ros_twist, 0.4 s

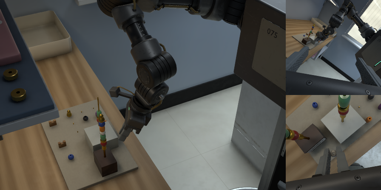R 497 -244 91, 34 -24 -91, -57 -82 0, 15. L 352 246 335, 12 -99 -12, -93 -15 34, 110. Camera 915 523 972, -41 -65 -64, -84 54 0

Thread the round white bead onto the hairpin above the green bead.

right_twist: {linear: {x: -0.008, y: -0.036, z: 0.122}, angular: {x: 0.00, y: 0.00, z: 0.68}}
right_gripper: {position: 0.012}
left_twist: {linear: {x: 0.000, y: 0.000, z: 0.000}, angular: {x: 0.00, y: 0.00, z: 0.00}}
left_gripper: {position: 0.110}
